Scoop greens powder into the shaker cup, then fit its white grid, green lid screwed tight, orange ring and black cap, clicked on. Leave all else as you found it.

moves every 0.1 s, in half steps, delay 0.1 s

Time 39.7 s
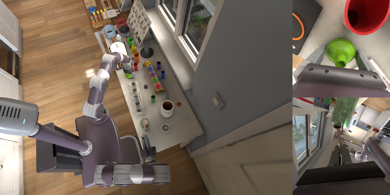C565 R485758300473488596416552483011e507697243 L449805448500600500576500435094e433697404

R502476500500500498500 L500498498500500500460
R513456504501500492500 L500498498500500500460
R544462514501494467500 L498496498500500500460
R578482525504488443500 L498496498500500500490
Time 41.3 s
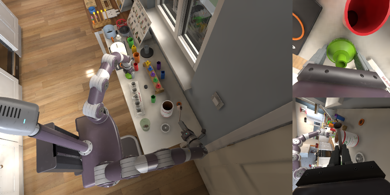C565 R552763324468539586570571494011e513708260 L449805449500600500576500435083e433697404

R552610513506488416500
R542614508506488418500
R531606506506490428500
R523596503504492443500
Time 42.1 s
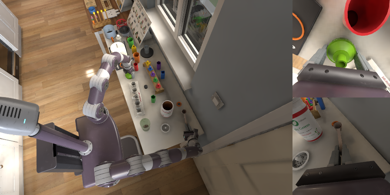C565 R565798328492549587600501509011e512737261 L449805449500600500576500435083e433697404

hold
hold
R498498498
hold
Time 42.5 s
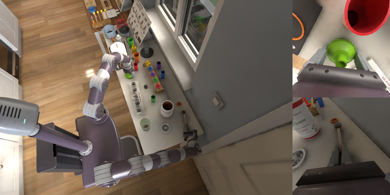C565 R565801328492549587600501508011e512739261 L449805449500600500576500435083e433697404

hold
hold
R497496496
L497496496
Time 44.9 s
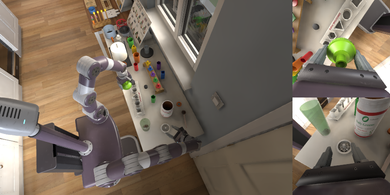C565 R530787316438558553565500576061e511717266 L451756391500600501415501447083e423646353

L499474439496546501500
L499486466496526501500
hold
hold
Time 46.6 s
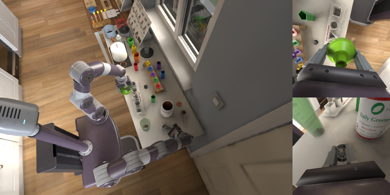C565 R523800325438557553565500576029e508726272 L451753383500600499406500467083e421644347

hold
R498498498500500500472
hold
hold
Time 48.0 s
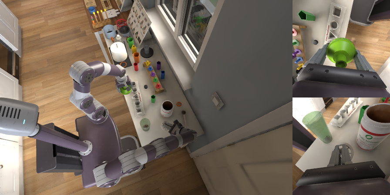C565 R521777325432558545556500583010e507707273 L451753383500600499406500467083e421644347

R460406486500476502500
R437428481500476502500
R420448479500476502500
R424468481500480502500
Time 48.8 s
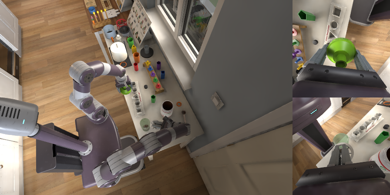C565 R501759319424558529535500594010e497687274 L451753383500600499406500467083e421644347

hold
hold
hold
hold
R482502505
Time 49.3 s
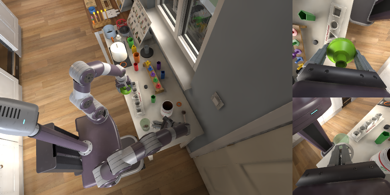C565 R501759319424558529535500594010e497687274 L451753383500600499406500467083e421644347

R461506512
R440510519
R429512524e475478520 Le500502500
R436510521
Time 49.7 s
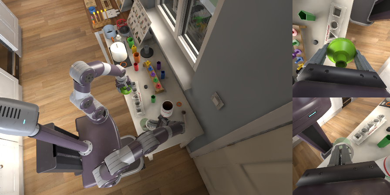C565 R490761323424558529535500594010e492683277 L451753383500600499406500467083e421644347

R452508515
R473506508500500502500
R490504501
R498504498
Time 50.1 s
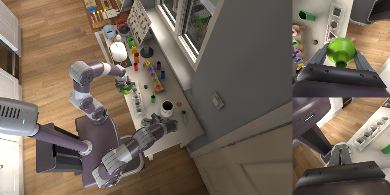C565 R484763326423557529535500594010e489682279 L451753383500600499406500467083e421645347

R498508498
R498516498
R497522496
R499516496
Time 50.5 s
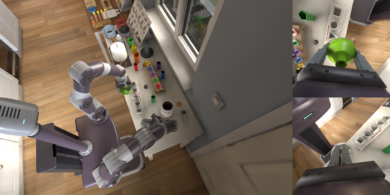C565 R484766325423557529535500594010e490684280 L451753383500600499406500467083e421644347

R500504498
hold
hold
R498498498500500500540 L511500476500492500500
R500494498500500500540 L523504450500482500500
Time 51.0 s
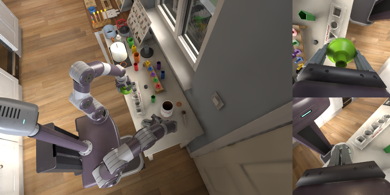C565 R484767326423557529535500594010e490685280 L451753382500600499406500466083e421644346

R499476496500500500540 L537508422500474500500
R501456492502504500540 L545510405500466500500
R509452477509520507535 L550512396500462498500
R518460457514538516500 L551512392498462498500
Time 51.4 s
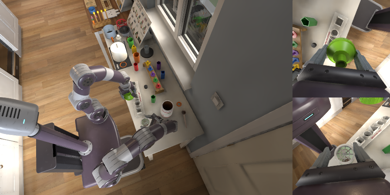C565 R484761325424557531538500593094e489679276 L460755367499600501415500448083e423644341

R523486446520550523500 L553512391498462498500
R523510452524556525500 L553512391498462498500
R518536471524558527500 L551514394498462498500
R512556488522558525500 L550512396496462499500
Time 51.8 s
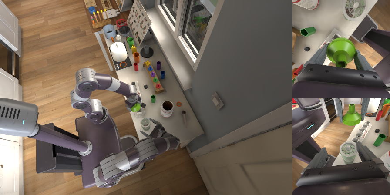C565 R489760315434537565569496573094e495683262 L471758345499600501432500427083e431646336

R507574495517546520500 L540510413496468499500
R504584497510530513500 L529508435498476498500
R502578498505514505500 L515504464498486498500
R500562498
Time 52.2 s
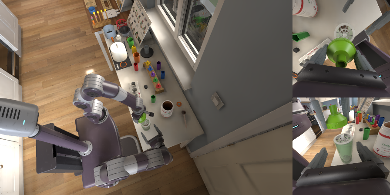C565 R492776314451521585587500550094e501700259 L479760329499600501448500414083e436648331

R498536498
hold
hold
hold
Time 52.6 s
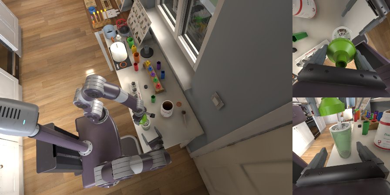C565 R492782314452521585587500549094e502704259 L479760328500600500449500414083e436648331

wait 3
R498500500
R498500502 L498500502
hold
hold
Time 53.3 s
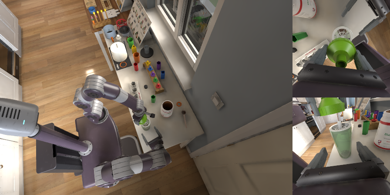C565 R492782314452521585587500549094e502704259 L479760329500600500449500414083e437648331

hold
R492508517500502500500
R487520536
R479526551
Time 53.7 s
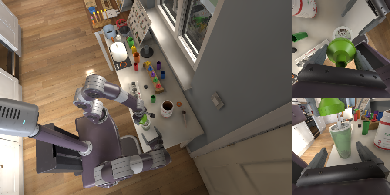C565 R491784316452521585587500549094e502706262 L479760329500600500449500414083e437648331

R476524558
R473518554
R474510546
R479506533
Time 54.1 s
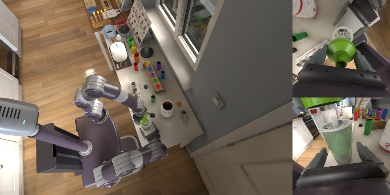C565 R486788328452521585587500549094e498710271 L479760329500600500449500414083e437648331

R485504524
R492502513
hold
hold
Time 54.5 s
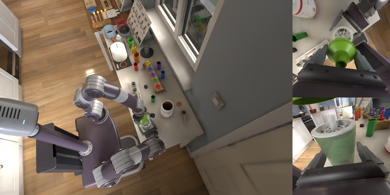C565 R484789332452521585587500549094e496711274 L479760329500600500449500414083e437648331

hold
R498498498498500500460
R498498498498500502460
R498498500500500500460
R498498500500500500490
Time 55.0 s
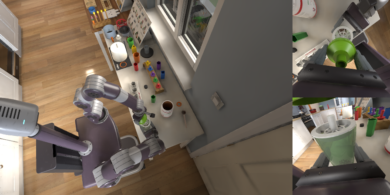C565 R484789332452521585587501549071e496711273 L479760329500600500449500414083e437648331

R498498500500500500490
R498498498500500500490
hold
hold
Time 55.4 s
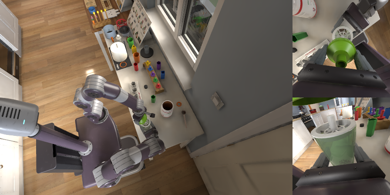C565 R483789332452521585587501549071e496711273 L479760329500600500449500414083e437648331

hold
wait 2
L511506492
L524512484
L531516479
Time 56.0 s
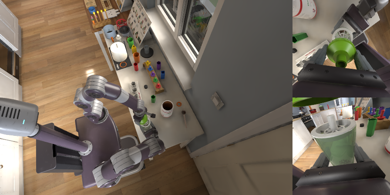C565 R483789332452521585587501549071e496711273 L482762327499600500449500414083e440649331

L531516479500500498500
L518510487
L505506495
L498504498
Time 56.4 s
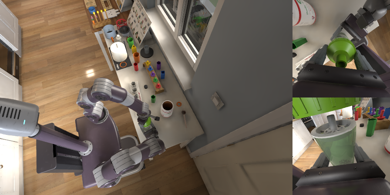C565 R484789332452521585587501549071e496711273 L486765325500600500449500414083e444652329

L496508499
L498516500
L498526500
L498532500
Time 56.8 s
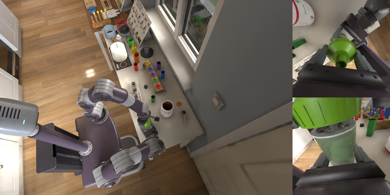C565 R483789332452521585587501549071e496711273 L486768325500600500449500414083e447653329

L498530498
L498516498
R498498500
L498506500
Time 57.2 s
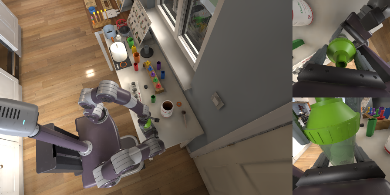C565 R484789332452521585587500549071e496711273 L486772325500600500449500414083e449655329

hold
hold
L498506500500526500500
L498506500500552500500
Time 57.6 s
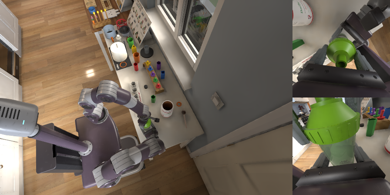C565 R484789332452521585587501549071e497711273 L486772325500600500444500417083e449655329

L498506500500578500500
L496506501500594500500
L496506501500602500500
L496506501500604500500
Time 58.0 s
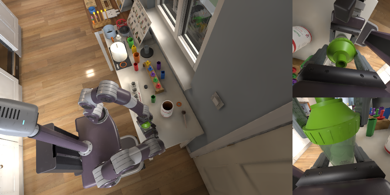C565 R484789332453521586587501548071e497711273 L486772325500600500406500465083e449655329

L496506501500606500500
L496506501500604500500
L496506501502604500500
L496506501502604500500
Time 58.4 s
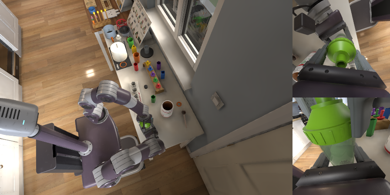C565 R484789332453521585587500548071e497711273 L486772325500600500408501539083e449655329

L496506501502604500500
L496506501502604500500
L496506501502604500500
L496506501502604500500
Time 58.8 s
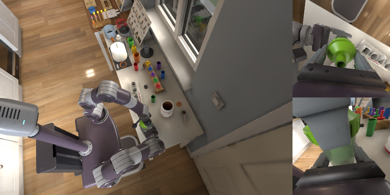C565 R483789332452521585587500549071e496711273 L486772324500600500458500591083e449656329

L498506502502604500500
L498506502502606500500
L496506501502606500500
L496506501502604498500
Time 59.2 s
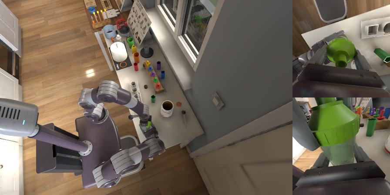C565 R484789332452521585587500549071e497711273 L486772324500600500531501595083e450656329

L496506503502604498500
L498506502502604498500
L498506500502606498500
L498506500502604498500
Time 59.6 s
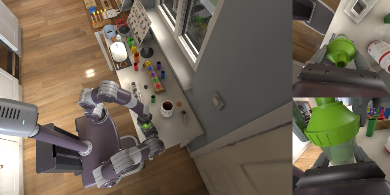C565 R484789332452521585587500549071e496711273 L486772324500600500587501549083e450656329

L498504500502604498500
L498504502502604498500
L498504502500604498500
L498504500500604498500
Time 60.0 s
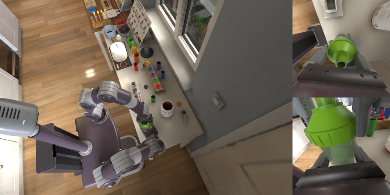C565 R484789332452521585587501549071e496711274 L486772325499600500597501477083e450656329

L498504500502604498500
L498504500502606498500
L498504500500604498500
L498504500500600498500
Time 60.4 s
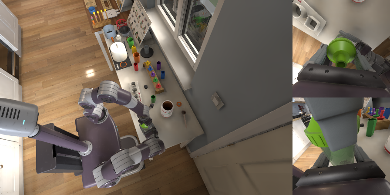C565 R484789332452521585587500549071e496711273 L486773325500600500556500417083e450656329

L498504500500588498500
L498504500500570498500
L498504500500540498500
hold
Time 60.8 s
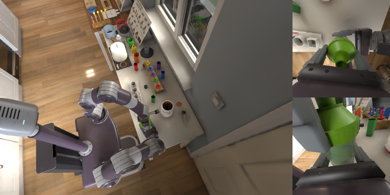C565 R484789332453521585587500548071e496711273 L486773325500600500510500401083e450656329

hold
L498504500500502500511
hold
hold
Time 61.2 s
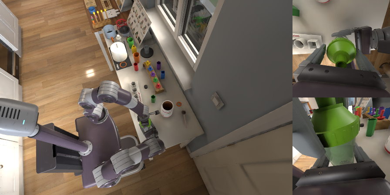C565 R484789332452521585587501549071e496711274 L486774325499600500509500400094e450657329

L498498498500500498500
L498496498500496498500
L498498498500476500500
L498498500500452500500
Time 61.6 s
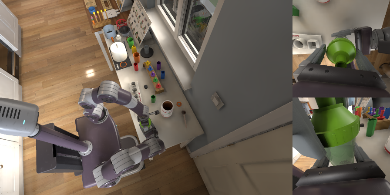C565 R483789332452521585587501549071e496711274 L486773325500600500516500401094e450656328

L498500500500428500500
L498498500500412500500
L498498498500402500500
L498498498500402498500
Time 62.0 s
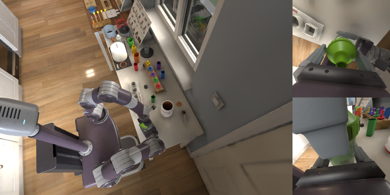C565 R484789332452521585587501549071e496711274 L486773325500600500569500427094e450656329

L498500500500402500500
L498500500500402500500
L498498500500402500500
L498498498500402500500
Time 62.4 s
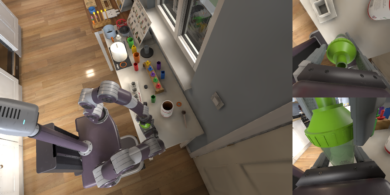C565 R484789332452521585587501549071e496711274 L486773325500600500599500490094e450656329

L498498498498402500500
L498500498500400500500
L498498500500402500500
L498498500500402500500
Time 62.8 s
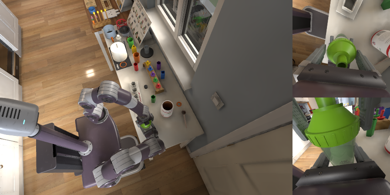C565 R484789332452521585587501549071e496711274 L486773325500600500582500558094e450656328

L498498500500402500500
L498500498500404500500
L498500498500418500500
L500498500500438500500
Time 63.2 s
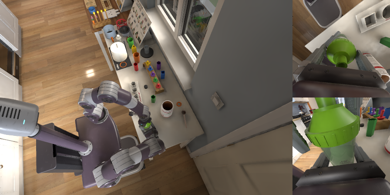C565 R484789332452521585587501549071e496711274 L486773325500600500529500596094e450656328

L500498500500464498500
L498498500500486498500
hold
hold
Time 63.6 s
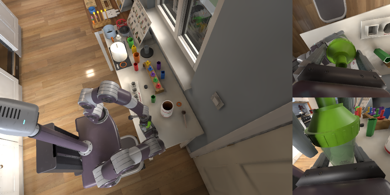C565 R484789332452521585587501549071e496711274 L486773325501600500512500599094e450656329

L498498498500500500460
L498498498500500500460
L500498498500500500460
L498500500500502500490
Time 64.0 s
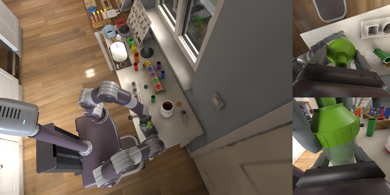C565 R484789332452521585587501549071e496711273 L486773325500600500512500599082e450656328

L498500500500502500490
L498500500500500500490
hold
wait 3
L498500498500526500500
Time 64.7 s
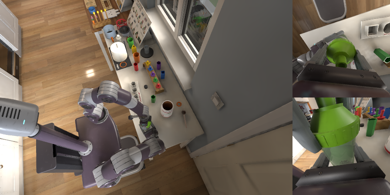C565 R484789332452521585587501549071e496711274 L486773325500600500512500599082e450656329

L498500498500554500500
L498500498500580500500
L498500500500598500500
L498500500500606500500
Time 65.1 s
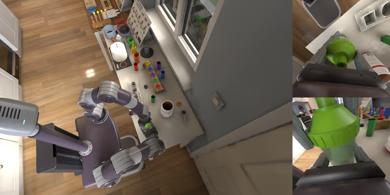C565 R484789332453521585587501548071e496711273 L486773325501600500561500579082e450656329

L498500498500606500500
L498500498502608500500
L498498498502608500500
L498498498500608500500
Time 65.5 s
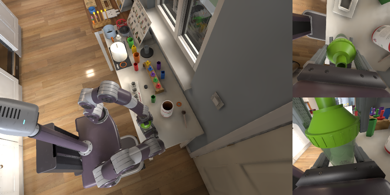C565 R483789332453521586587500548071e496711273 L486773325501600500599499514082e450656329

L498500500500606500500
L498500500500608500500
L498498498502606500500
L498498498502590500500
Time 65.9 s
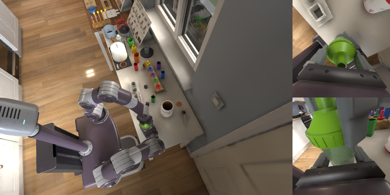C565 R483789332453521586587500549071e496711274 L486774325500600500581500441082e450657329

L498498498500570500500
L498498500500540500500
hold
hold
